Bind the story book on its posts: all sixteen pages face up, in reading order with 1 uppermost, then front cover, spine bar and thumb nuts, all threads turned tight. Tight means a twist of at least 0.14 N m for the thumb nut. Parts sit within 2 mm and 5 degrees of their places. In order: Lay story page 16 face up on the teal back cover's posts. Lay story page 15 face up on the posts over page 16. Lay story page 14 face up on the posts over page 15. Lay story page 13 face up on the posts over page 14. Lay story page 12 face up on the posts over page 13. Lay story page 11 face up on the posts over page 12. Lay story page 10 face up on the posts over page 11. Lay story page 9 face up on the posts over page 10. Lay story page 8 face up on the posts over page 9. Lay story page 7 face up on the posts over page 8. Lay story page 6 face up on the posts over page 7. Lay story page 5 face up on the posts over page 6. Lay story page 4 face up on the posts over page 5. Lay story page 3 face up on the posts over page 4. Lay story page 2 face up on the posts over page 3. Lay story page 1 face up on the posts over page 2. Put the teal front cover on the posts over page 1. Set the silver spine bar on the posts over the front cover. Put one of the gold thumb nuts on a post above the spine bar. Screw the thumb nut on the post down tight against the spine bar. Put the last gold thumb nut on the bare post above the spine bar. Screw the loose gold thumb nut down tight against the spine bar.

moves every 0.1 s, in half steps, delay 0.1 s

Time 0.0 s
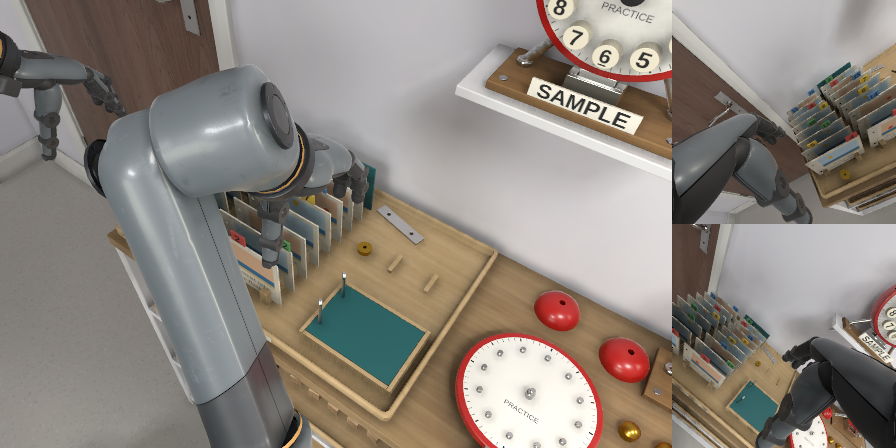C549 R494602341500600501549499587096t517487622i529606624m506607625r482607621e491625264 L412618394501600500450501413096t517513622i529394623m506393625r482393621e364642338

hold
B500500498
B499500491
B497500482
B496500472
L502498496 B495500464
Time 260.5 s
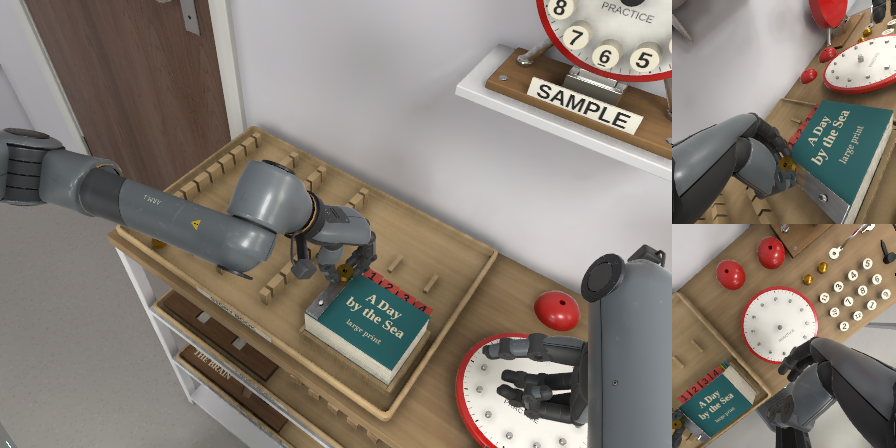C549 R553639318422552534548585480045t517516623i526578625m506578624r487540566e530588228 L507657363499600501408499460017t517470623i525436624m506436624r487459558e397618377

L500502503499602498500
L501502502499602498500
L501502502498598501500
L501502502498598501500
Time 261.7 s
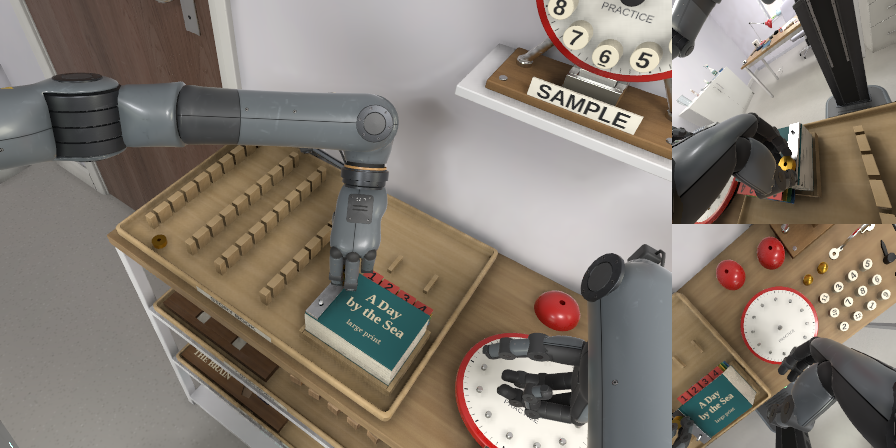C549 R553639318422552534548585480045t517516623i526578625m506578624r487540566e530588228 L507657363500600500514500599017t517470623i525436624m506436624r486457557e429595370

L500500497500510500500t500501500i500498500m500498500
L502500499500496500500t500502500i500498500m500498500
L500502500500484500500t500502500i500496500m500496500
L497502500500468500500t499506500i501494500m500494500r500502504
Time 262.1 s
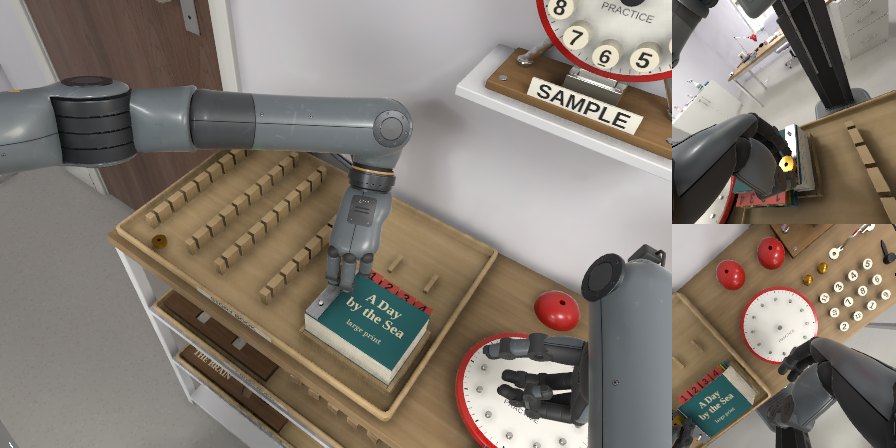C549 R553639318422552534548585480045t517516623i526578625m506578624r487540566e530588228 L507657363500600500521500598023t518473624i525433624m506434625r486457557e431595369

L497500500500450500500r500502506e445516547
L498500501500432500500i500498500r500502507
L498500501500418500500r500501505
L497500500500408500500r500500504
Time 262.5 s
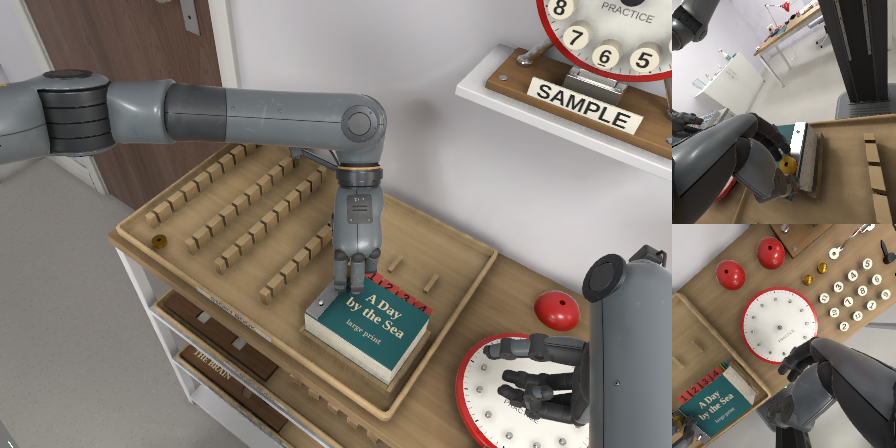C549 R554639318422552534548585480045t517516623i526578625m506578624r487540566e530587228 L507657363500600501487499599033t517478624i526428624m506429625r487459562e421598376

L497500500499406498500
L499502498499406498500r500500502
L499500498499408498500
L499500498502408499500
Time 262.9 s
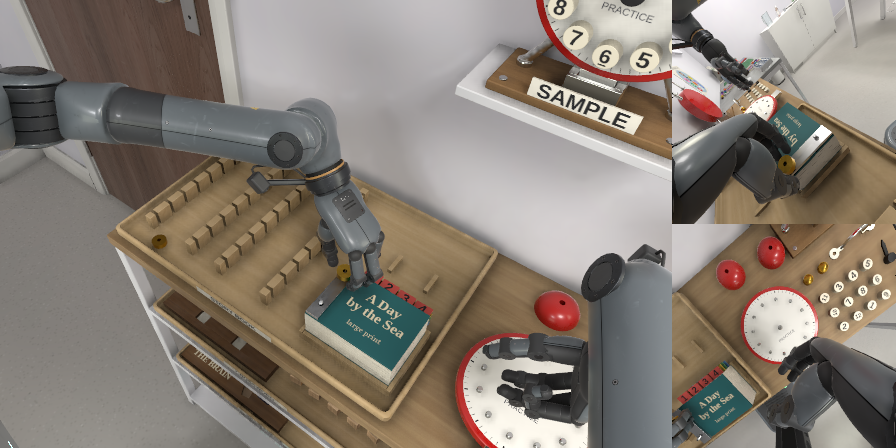C549 R553639318422552534548585480045t517516623i526578625m506578624r487540566e530588228 L507657363499600500426499567033t517478624i526428624m506428625r487459566e402602385

L499500498502408499500t500499500i500499500m500501500
L502500499500414497500t500495500i500504500m500505500
L502500499500426497500
L501500502502444499500t500495500m500505500
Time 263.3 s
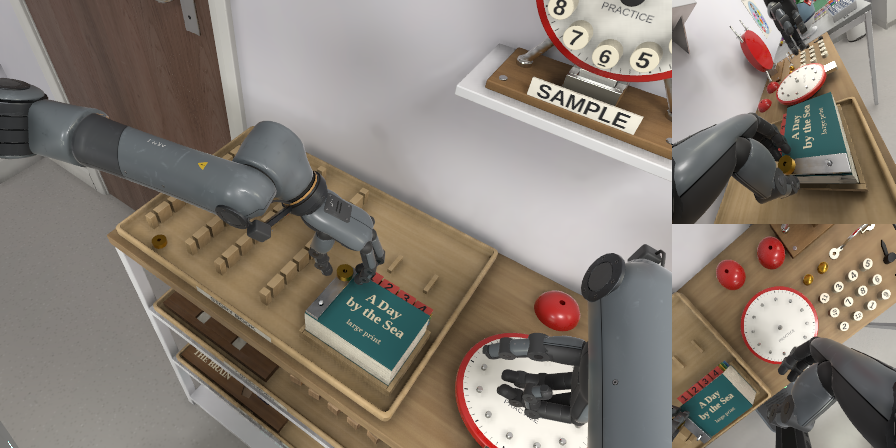C549 R553639318422552534548585480045t517516623i526578625m506578624r487540566e530588228 L506657363500600500400500506031t517477624i526429624m506430625r487460567e394609384

L500500500500462500500t500496500i500504500m500505500
L500500500500478500500t500496500i500504500
hold
Lt500497499i500499500
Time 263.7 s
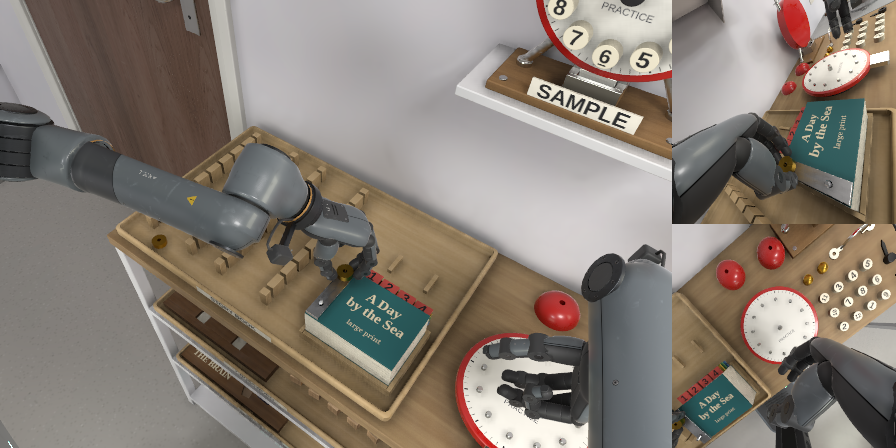C549 R553639318422552534548585480045t517516623i526578625m506578624r487540566e530588228 L506657363500600499403500475020t517472624i525435624m506436625r487460567e395614381

Lt501492498i500501500m500503499r500500498
Lt501487496i500504498m500506497r500500497
Lt502487496i500505498
Lt502484495i500506498m500508497r500500497
Lt503481494i499508498m500509496r500500497
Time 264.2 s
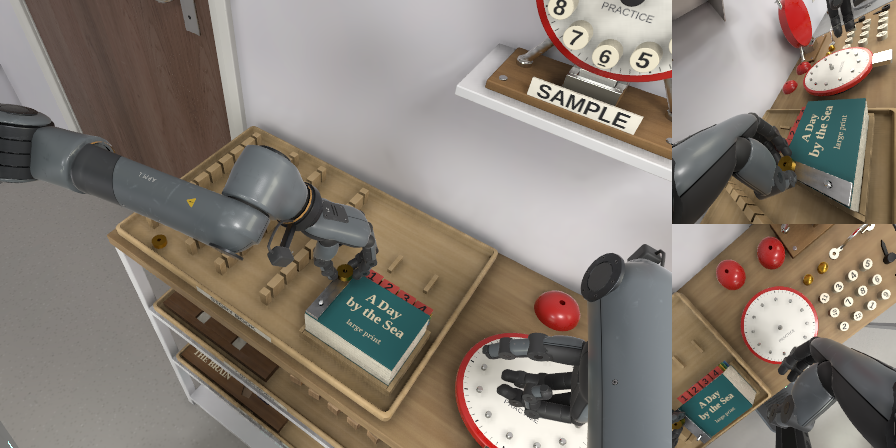C549 R553639318422552534548585480045t517516623i526578625m506578624r487540566e530588228 L506657363500600500403500475018t516470623i525435624m506437624r487460564e395614381

Lt503479493
Li499509498m500509496r500500497
Lt503478493m500510496
L503498500501508502500i499510497r500500497
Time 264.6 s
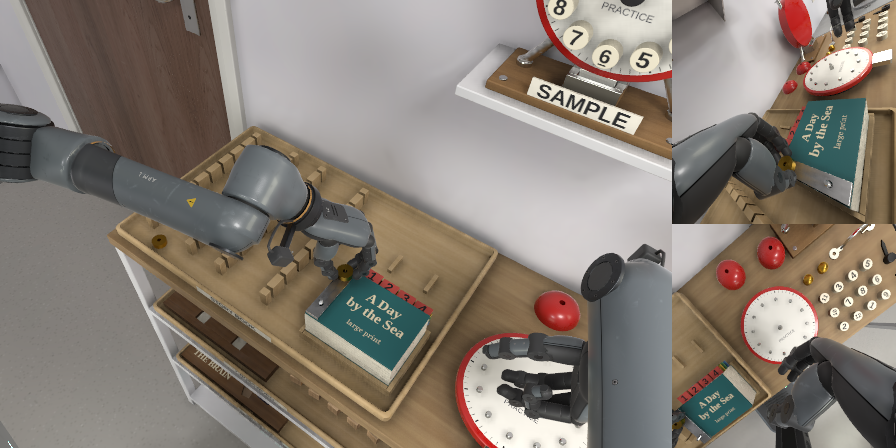C549 R553638318422552534548585480045t517516623i526578625m506578624r487540566e530588228 L506657363500600500403500475017t516469623i525435624m506438624r487460560e395614381

L501498502501518502500r500499497
L500498500500526500500e496478515
L502498499499534498500
L500498500499536498500r500499499
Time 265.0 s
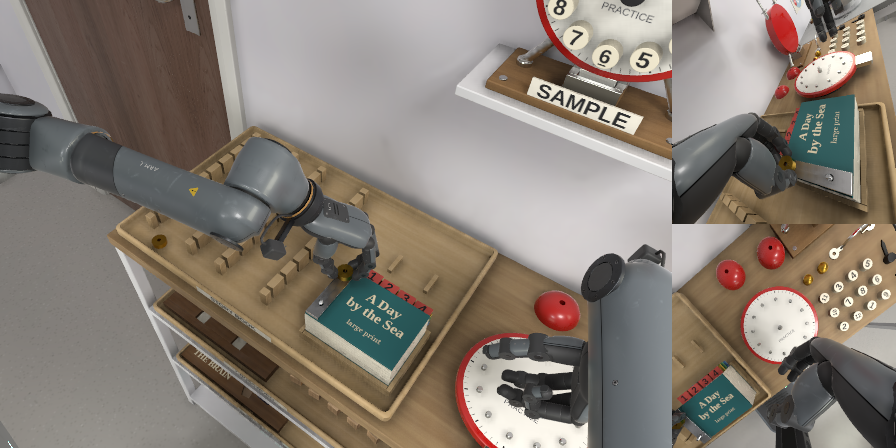C549 R553639318422552534548585480045t517516623i526578625m506578624r487540566e530588228 L506657363500600500400500494016t517470623i525436624m506438624r487459557e394610383

L500500500500536500500
L502500499500536500500
L502500499500536500500
L502500499500538500500
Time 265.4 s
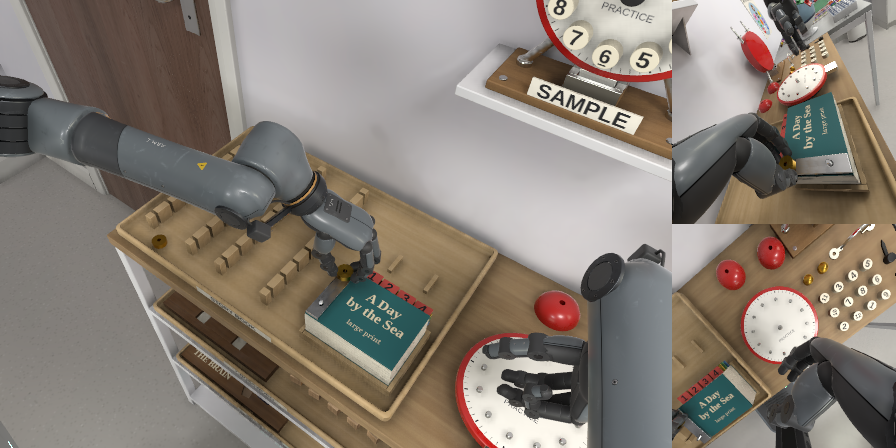C549 R553638318422552534548585480045t517516623i526578625m506578624r487540566e530588228 L506657363500600500402500520016t519469623i525435624m506439624r487458557e395606386

L500500497500536500500
L500500497500528500500
L500500497498520501500t499479492m500507497r500499500
L500500497498512501500
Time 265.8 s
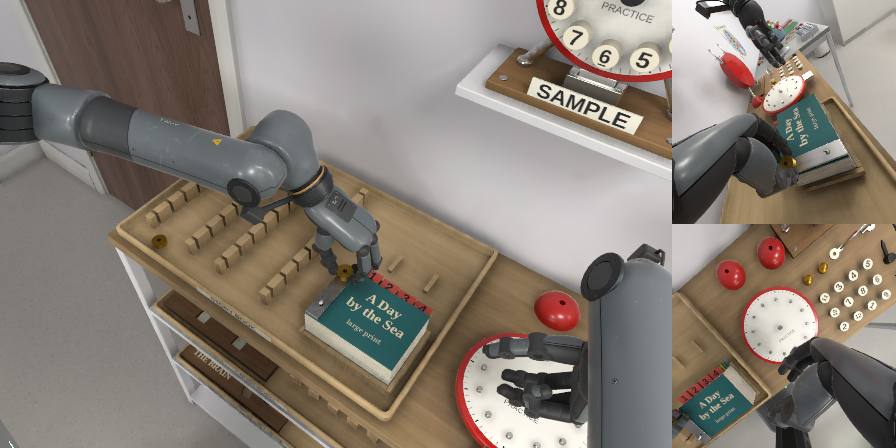C549 R553639318422552534548585480045t517516623i526578625m506578624r487540566e530588228 L506657363500600500408500539015t520469623i525435624m506440623r487458557e396603387

hold
Lt497479492
hold
hold
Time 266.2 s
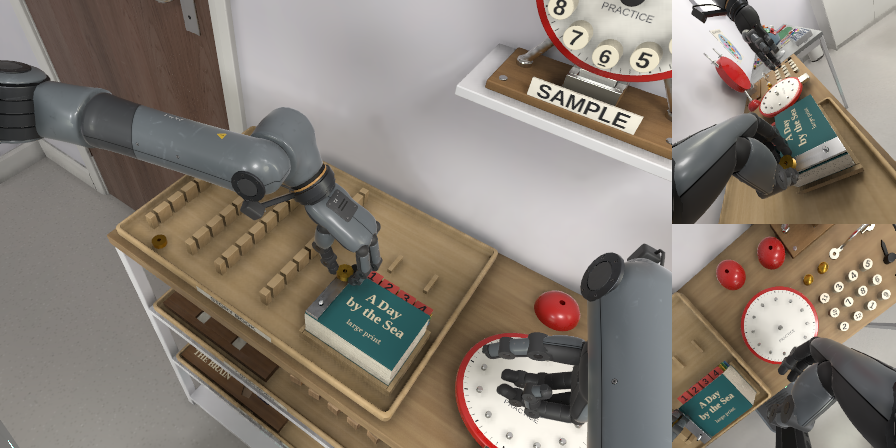C549 R553639318422552534548585480045t517516623i526578625m506578624r487540566e530588228 L506657363500600500409500542015t520469623i525435624m506440624r486457557e397602387

L500500497500506500500
L500500497500514500500
L500500497500524500500
L500500497501530502500t496479492
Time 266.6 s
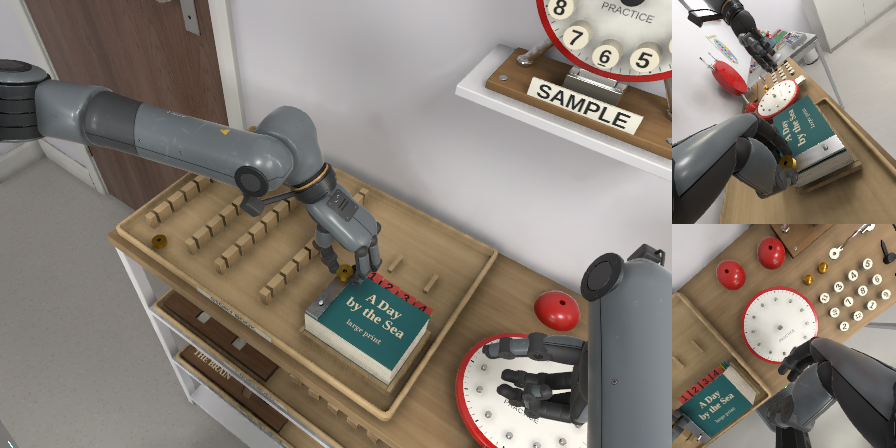C549 R553639318422552534548585480045t517516623i526578625m506578624r487540566e530588228 L506657363500600500413500549015t519469623i525435624m506440624r486457557e398602387

L499500496501532502500
L499500496500532500500
L501500494498528501500
L501498494498520501500
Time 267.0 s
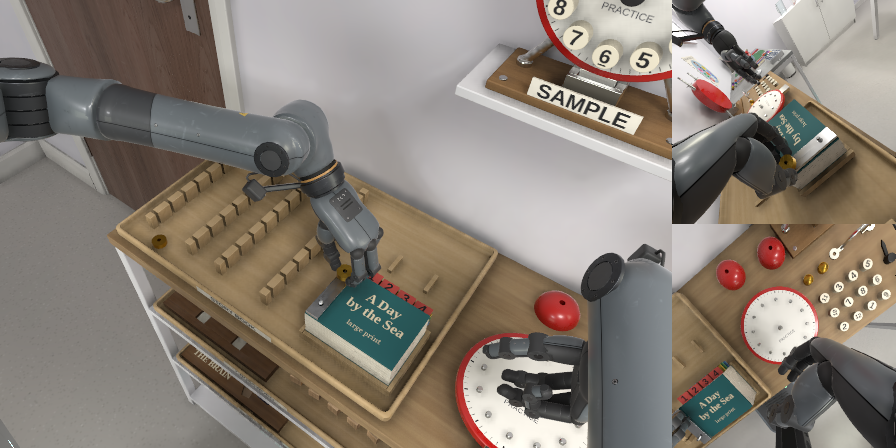C549 R553639318422552534548585480045t517516623i526578625m506578624r487540566e530588228 L507657363501600500426500567015t518469623i525434624m506440623r486457557e401601386

L498498494500512500500
hold
hold
hold
Lt498490497i500506499m500503499
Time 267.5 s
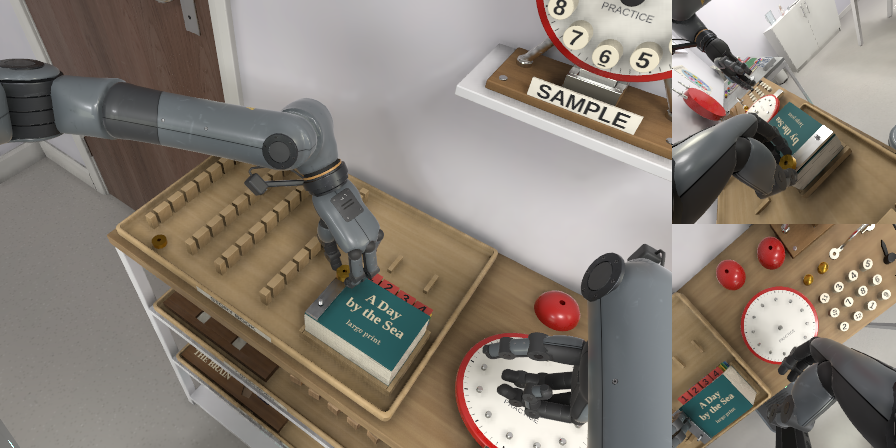C549 R553639318422552534548585480045t517516623i526578625m506578624r487540566e530588228 L507657363501600500430500572016t519469623i525434624m506440624r486457557e403600385

Lt501500500i500501500m500501500
Lt500501500i500499500m500499500
L499500496t499501500i500499500m500498500
Lt499501500i500498500m500497500
Lt499502500i500497500m500497500
Lt498507500i501494500m500490500r500502504
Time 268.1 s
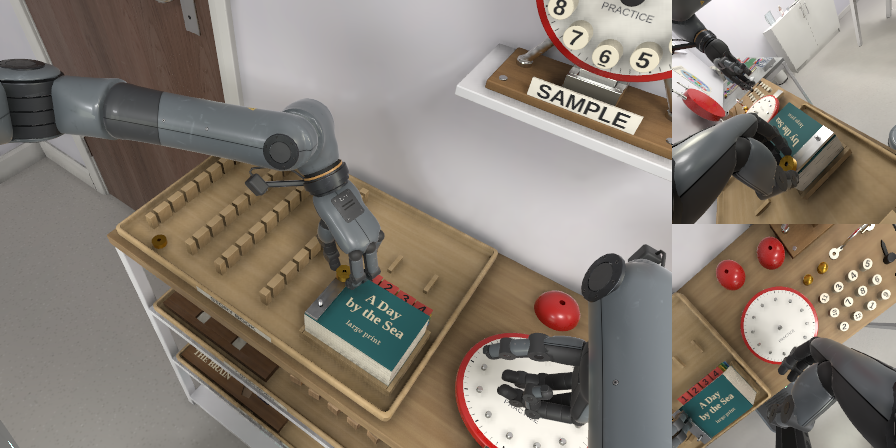C549 R553639318422552534548585480045t517516623i526578625m506578624r487540566e530588228 L507657363501600500431500572020t519472624i525433625m506438624r486457557e403600385

Lt498508500i500496500m500489500r500502506
L500500500t498505500i500498500m500492501r500502507
Lm500498501r500501505
Lr500501504
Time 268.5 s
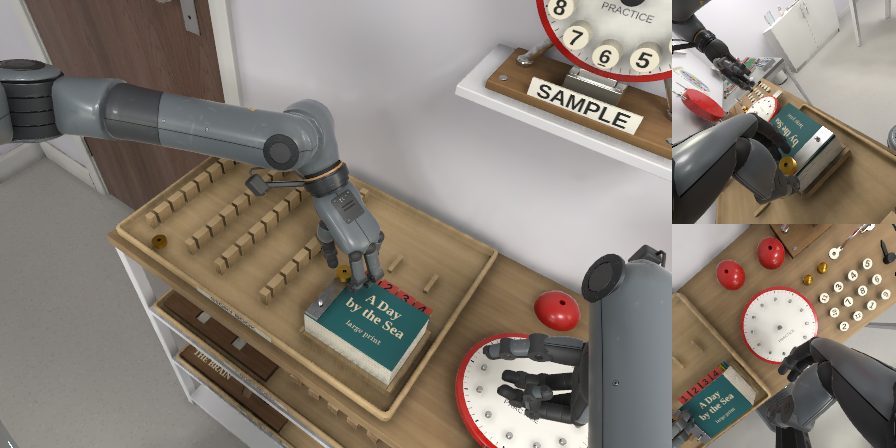C549 R553639318422552534548585480045t517516623i526578625m506578624r487540566e529588228 L507657363500600500431500572035t517479624i526428625m506427624r487459562e403601385

Lm500501500
L500498500r500500502
L500496500
L498494501
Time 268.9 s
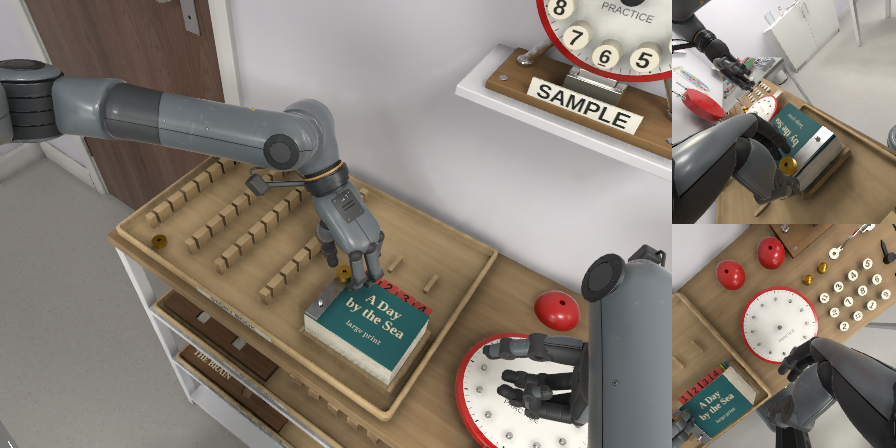C549 R553639318422552534548585480045t517516623i526578625m506578624r487540566e530588228 L507657363500600500431500572035t517479624i526428625m506428625r487460566e403600385

L498494501
L498484501
L498466501e499480508
L480464507500496500500
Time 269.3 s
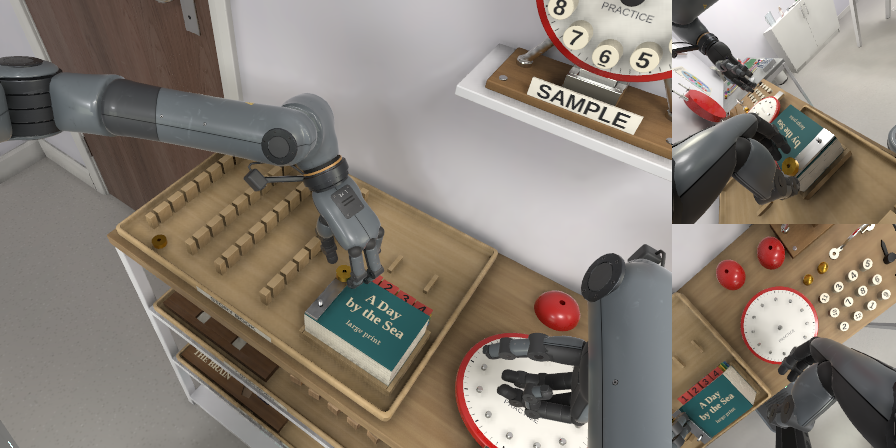C549 R553639318422552534548585480045t517516623i526578625m506578624r487540566e530588228 L506653363500600500431500572035t517479624i526428625m506428625r487460567e403598386

L451480518500492500500
L425500527500492500500
L412514531500490500500
L406522533498488501500
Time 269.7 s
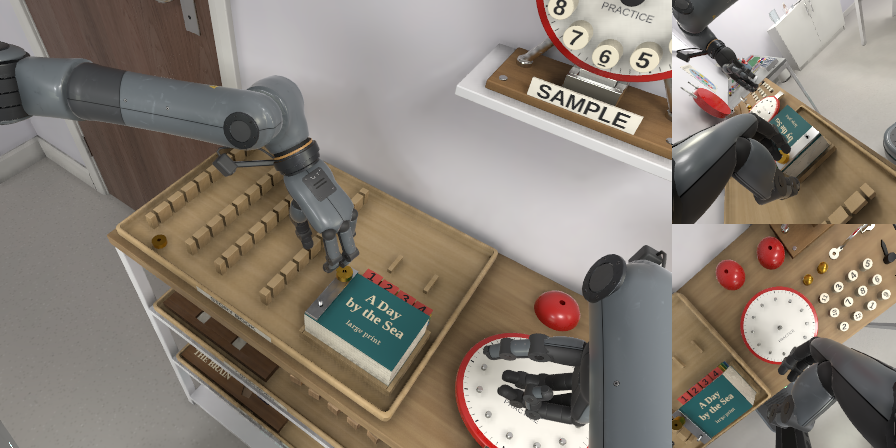C549 R554639318422552534548585480045t517516623i526578625m506578624r487540566e530588228 L495651367501600500427500568035t517479624i526428625m506428625r487460567e393597390

L406524533498488501500e401490507
L406524533500488500500e405482502
L405524532501488502500
L406522533500488503500
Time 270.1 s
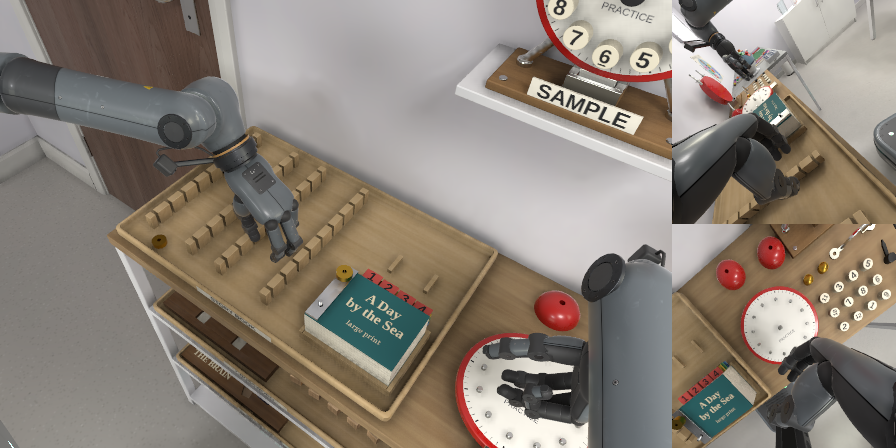C549 R553639318422552534548585480045t517516623i526578625m506578624r487540566e530588228 L471657375501600500420500560035t517479624i526428625m506428625r487460567e365594391

L406524533498488501500
L406524533500488500500
L406524533500488500500
L407522532500488500500
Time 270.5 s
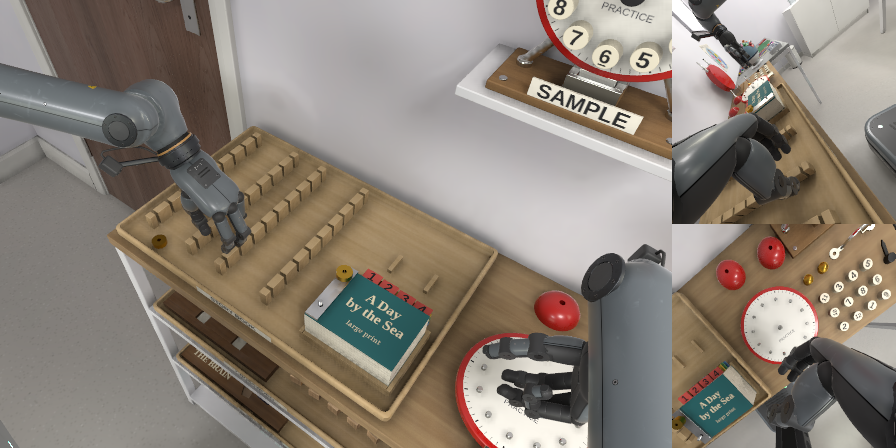C549 R553639318422552534548585480045t517516623i526578625m506578624r487540566e530588228 L450662383501600500415501552035t517479624i526428625m506428625r487460567e347588386

L407522532500490503500
L416520531500490503500
L427518525500490500500
L444514518500494500500
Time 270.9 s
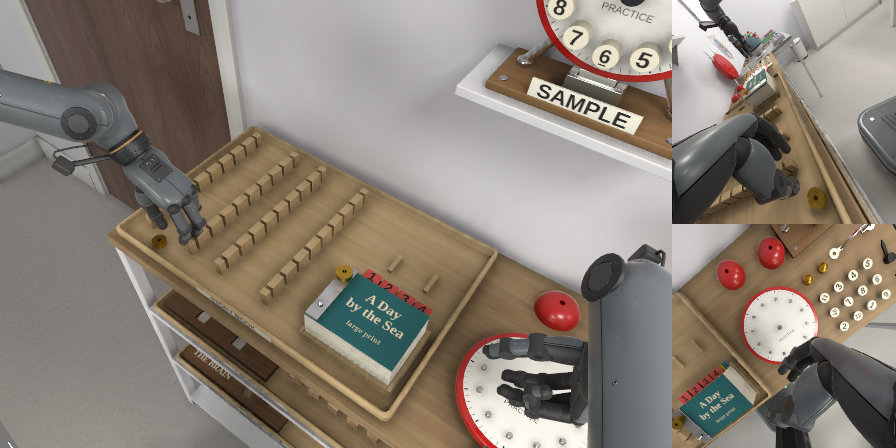C549 R553638318422552534548585480045t517516623i526578625m506578624r487540566e530588228 L434666389500600500411500546035t517479624i526428625m506428625r487460567e337581382

L461510514498496501500
L477506509
L489504505501498502500
L497500502
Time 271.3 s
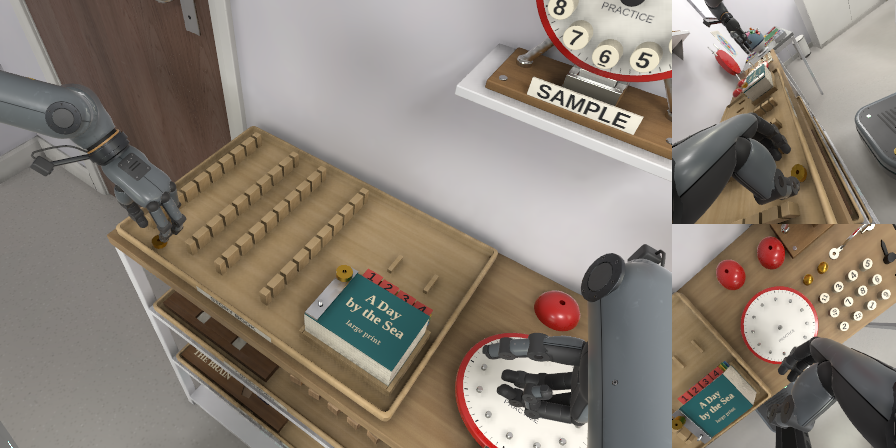C549 R553639318422552534548585480045t517516623i526578625m506578624r487540566e530588228 L426668391500600500410500543035t517479624i526428625m506428625r487460567e333576379

hold
hold
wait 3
L502500499
hold
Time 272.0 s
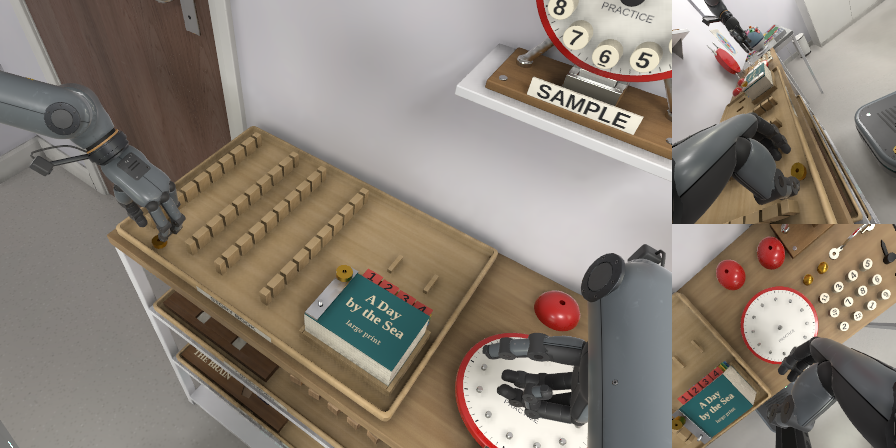C549 R553639318422552534548585480045t517516623i526578625m506578624r487540566e530588228 L426668392500600500410500543035t517479624i526428625m506428625r487460567e333575379

hold
hold
L502512499
L500524497e506510505
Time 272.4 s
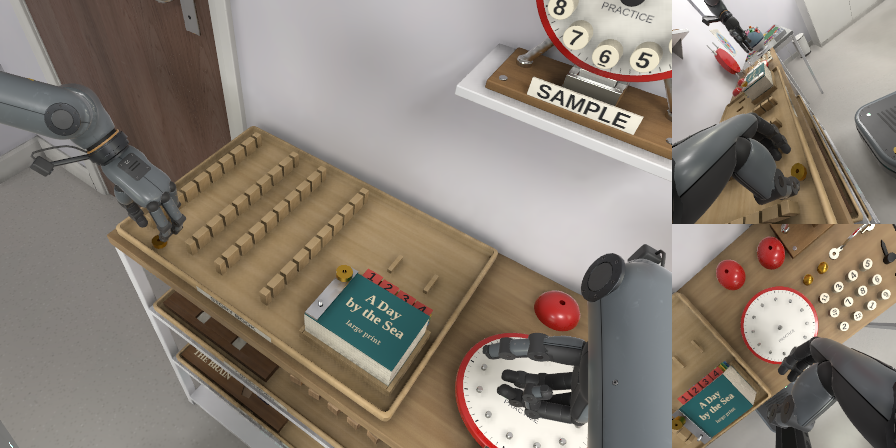C549 R553639318422552534548585480045t517516623i526578625m506578624r487540566e530588228 L426668391500600500410500543035t517479624i526428625m506428625r487460567e333576379

L500530497
L501530502
L500528500
L499522498
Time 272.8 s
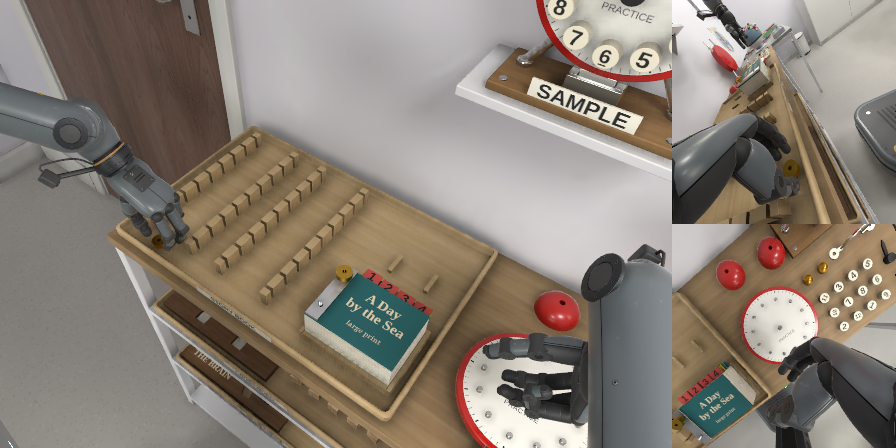C549 R553639318422552534548585480045t517516623i526578625m506578624r487540566e530588228 L427675391500600500410500543035t517479624i526428625m506428625r487460567e334579380

L499516498
L499512498
Lt500499500
Lm500498500
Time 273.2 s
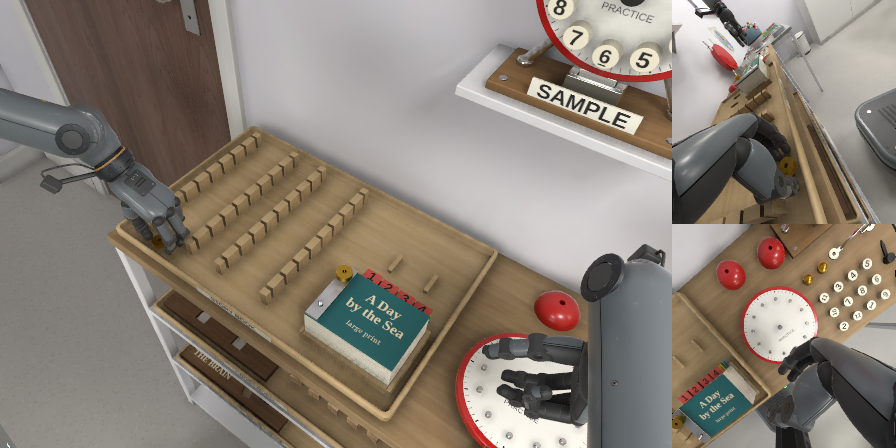C549 R553638318422552534548585480045t517516623i526578625m506578624r487540566e530588228 L426676391500600500409500542034t517479624i526428624m506429624r487460567e335581380

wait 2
L499506498t500495500i500504500m500504500
L499500498
hold
L500500500t500495500i500505500m500504500
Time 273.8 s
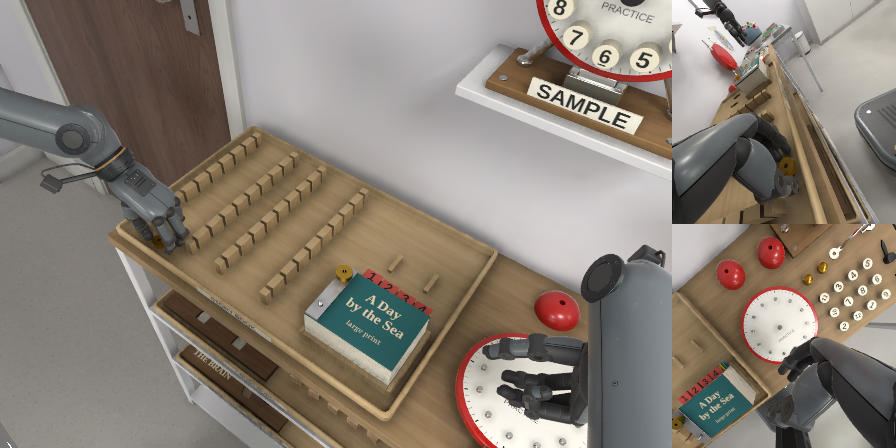C549 R553639318422552534548585480045t517516623i526578625m506578624r487540566e530588228 L426676391500600500409500543028t516476624i526431624m506433624r487460567e335581380

Lt500495500m500504500
Lt500495500i500504500m500504500
Lt500495500i500505500m500504500
Lt500494499i500505500m500504500
